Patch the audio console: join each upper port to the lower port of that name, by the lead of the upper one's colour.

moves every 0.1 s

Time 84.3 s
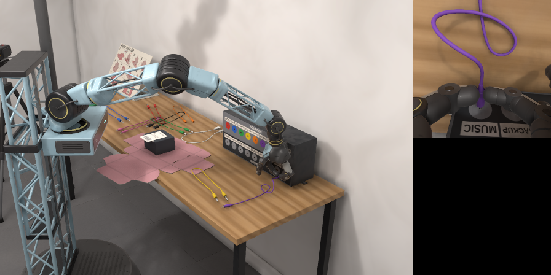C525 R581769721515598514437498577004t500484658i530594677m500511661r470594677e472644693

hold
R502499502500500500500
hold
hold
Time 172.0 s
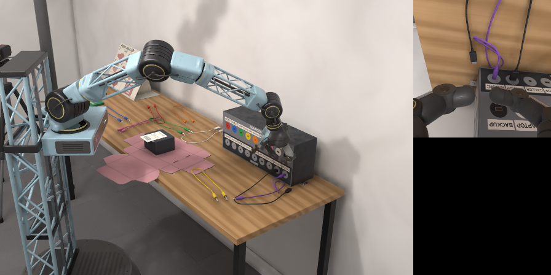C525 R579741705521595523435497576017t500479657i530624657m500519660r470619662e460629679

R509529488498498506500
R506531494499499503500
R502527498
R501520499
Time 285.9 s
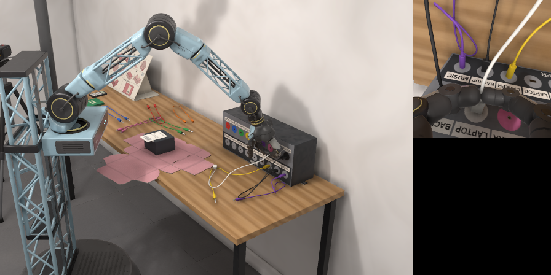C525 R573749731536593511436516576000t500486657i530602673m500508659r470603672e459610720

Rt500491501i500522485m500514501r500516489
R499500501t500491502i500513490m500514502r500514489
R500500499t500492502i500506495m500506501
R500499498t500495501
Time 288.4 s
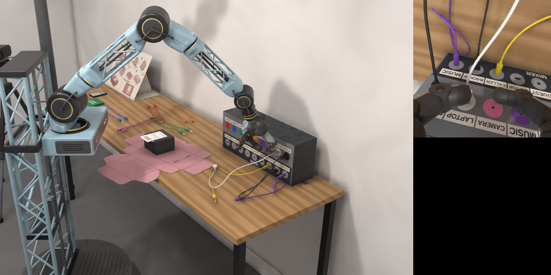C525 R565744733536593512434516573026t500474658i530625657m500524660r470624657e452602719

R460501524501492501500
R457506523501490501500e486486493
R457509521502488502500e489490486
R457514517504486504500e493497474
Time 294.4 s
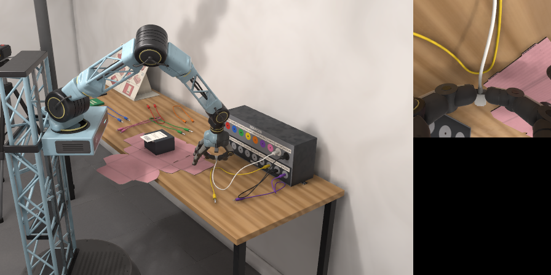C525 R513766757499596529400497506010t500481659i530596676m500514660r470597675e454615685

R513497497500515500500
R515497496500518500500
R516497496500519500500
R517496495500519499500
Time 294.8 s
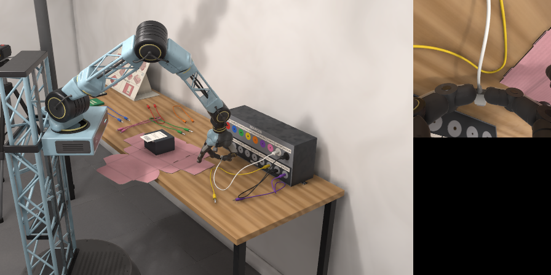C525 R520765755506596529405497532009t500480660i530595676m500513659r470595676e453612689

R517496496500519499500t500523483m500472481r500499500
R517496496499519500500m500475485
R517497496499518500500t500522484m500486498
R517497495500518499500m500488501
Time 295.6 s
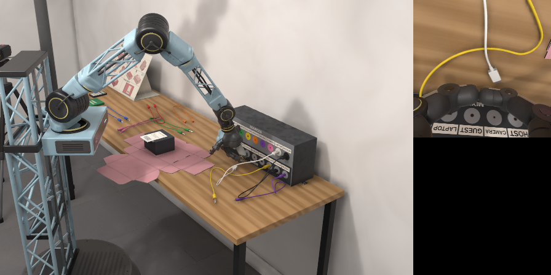C525 R536763749521595524431497572000t500485659i530622660m500505658r470622660e454608700

R523500483502508497500t500522486i500492506m500476481r500494505
R521500485502507497500t500520487i500492506m500475481r500491507
R513500490i500492505r500495504
Ri500492505r500496503
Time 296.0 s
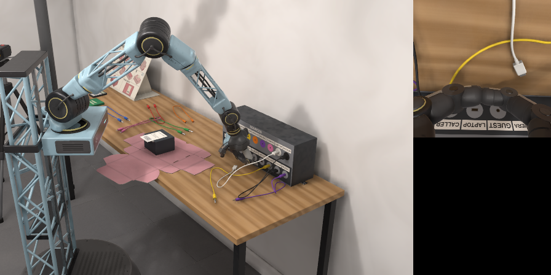C525 R544763743527593524438497579000t500489657i530613666m500506658r470611668e455611697

R501500501500500499500t500516489i500492505m500477484r500495503
Rt500512491i500492505m500483488r500492505
Rt500508494i500492505m500488492r500491505
Rt500504496i500492504m500494496r500492505
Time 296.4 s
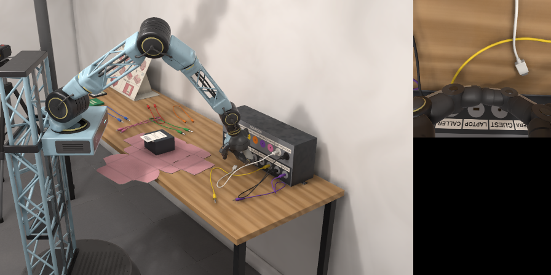C525 R545763743527593524438498579000t500489657i530604671m500506658r470605672e455611697

R499500501500499500500t500502497m500497497r500495503
R498500502500497500500t500495499i500507496m500505500r500507496
R496501504500494500500t500486500i500520488m500516502r500518487
R493503508501489500500t500482502i500521487m500521503r500520486
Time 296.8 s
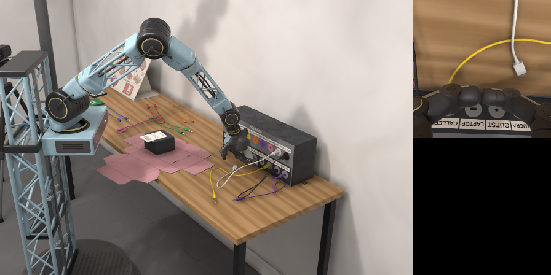C525 R544763744527593525436498577000t500486657i530602673m500509657r470602674e455612696

R490504510501485501500t500486501i500516489m500516503
R488504511501483501500t500493500i500510492m500508501r500510493
R488504512501483500500t500498500m500501501r500505496
R487505514501482500500m500499500r500505495
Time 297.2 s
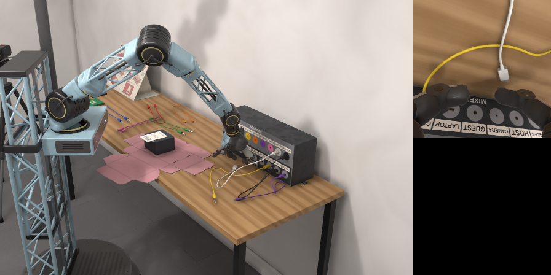C525 R539764749519593531420497560031t500472657i530623658m500526660r470619662e456617688

R488504513501482501500t500501501r500506495
R489504512501483501500
R491503510501486501500m500499500
R493503508501490501500t500501500
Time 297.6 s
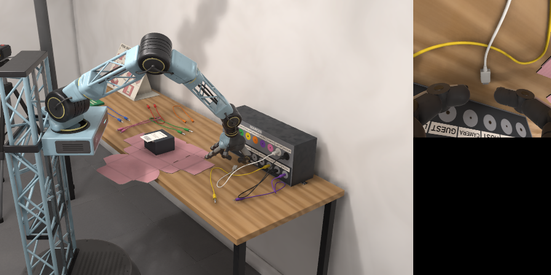C525 R534766754511593536408496539030t500472658i530624657m500525660r470623659e457623682

R496501504501494501500m500499500
R498500502t500501500m500499500
hold
R500501501500500500500t500501500
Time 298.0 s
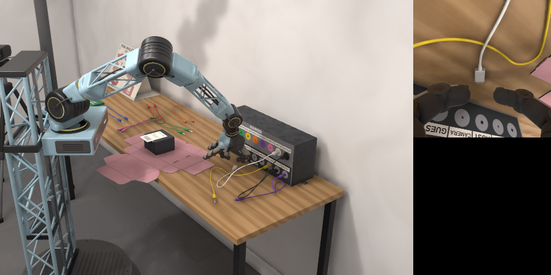C525 R533766755508593537406495534028t500473658i530624657m500524660r470624658e458624680

hold
R500501500
R500504501
R501510502
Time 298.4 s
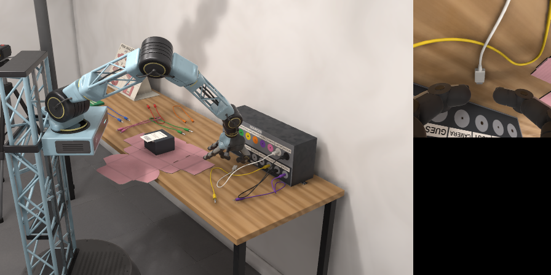C525 R533767755508593537406495534027t500473658i530624657m500524660r470624658e458625680

R501516503
R501519503
R501519502
R501517501
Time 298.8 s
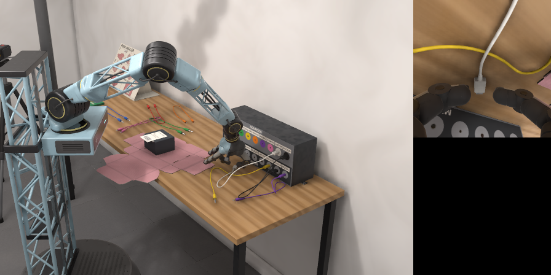C525 R534774757508593537406494534027t500473658i530624657m500524660r470624658e462630681

R501513500
R500510500
R499507500
R500504500
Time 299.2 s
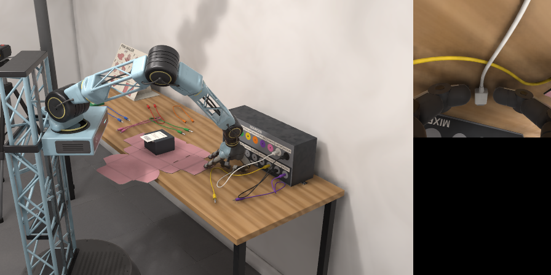C525 R534779757508593537406494534027t500473658i530625657m500524660r470624658e463633682

Ri500502498
hold
hold
Rt500502500i500499500m500497500
R499500500t500505500m500495500
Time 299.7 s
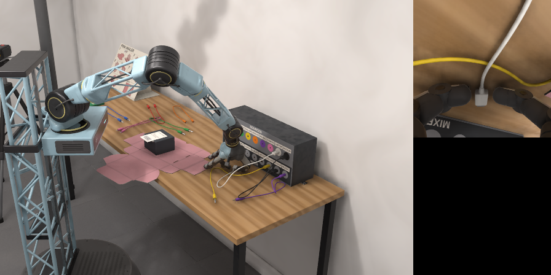C525 R534779757508593537406494534025t500474658i530624657m500523660r470624658e464633682

Rm500495500
Rt500504500m500495500
Rt500503500m500495500
Rt500503500m500495500
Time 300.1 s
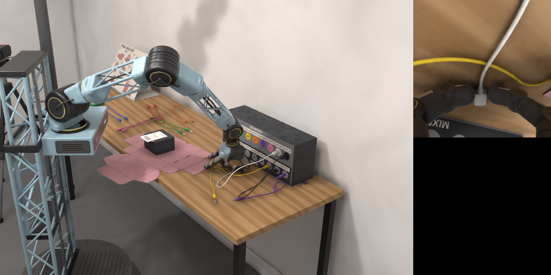C525 R534779757507593537406494534015t500479658i530623659m500517660r470624658e463633681

Rt500503500m500495500
Rt500504500m500495500
Rt500500499m500498499
Rt500502498i500501500m500495497r500499501
R501501500t500503498i500499501m500494497r500498502
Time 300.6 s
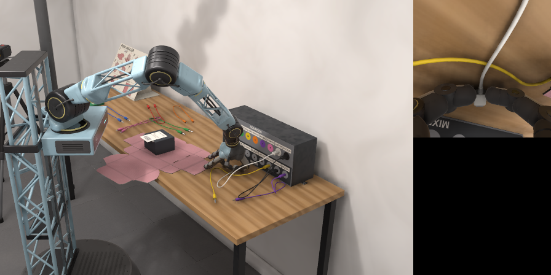C525 R533779757507593537406494534011t500480658i530623659m500514660r470623658e463633681

R501500500t500504498i500498502r500497503
Ri500496504m500494497r500497503
Rt500505498i500495505m500493497r500496503
Ri500494505m500492496
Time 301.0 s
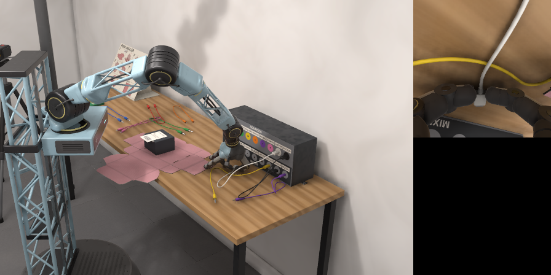C525 R534779757507593537406494534010t500480658i530623659m500514660r470618663e463633681

Rt500506497i500493505m500491496r500497502
hold
Rt500507497i500494505m500489495r500502499
R501502500
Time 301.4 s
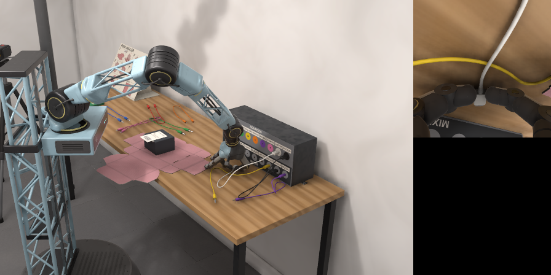C525 R533779757506593537406493534010t500480658i530619661m500514661r470612667e463633681

Rt500508496i500495504m500488493r500502498
hold
Rt500509495i500493505m500486492r500497502
R501500500r500493504
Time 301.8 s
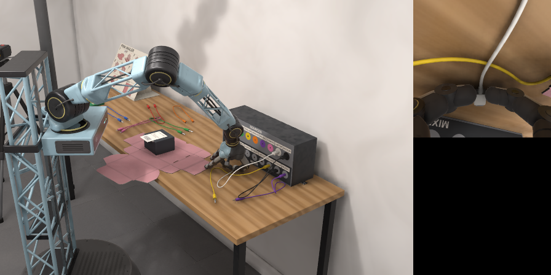C525 R533779757506593537406493534010t500481659i530619662m500514661r470613666e463633681

R501498500t500510494i500493506m500485491r500492505
R502494500
R501490500t500511494i500494504m500483490r500492504
R501486500
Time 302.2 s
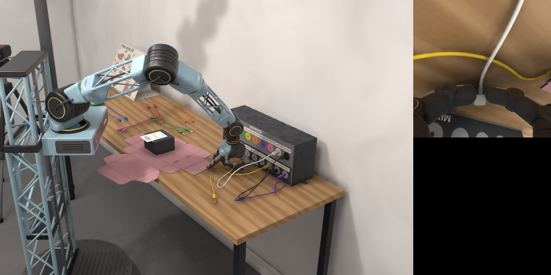C525 R534776757507593537406494534010t500481659i530609670m500514661r470603672e462631681

R500481500t500510495i500498501m500485492r500492504
R500480500t500506497i500501499m500490495r500493504
R500483500i500503498m500491495r500494503
R499489500
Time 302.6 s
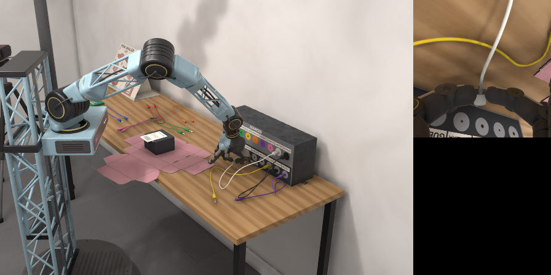C525 R534768757508593537406495534010t500481659i530604673m500514661r470596676e459626681

R500495500
hold
hold
R501499498500502500500
R503498496500504500500t500508495i500504497m500487492r500502499
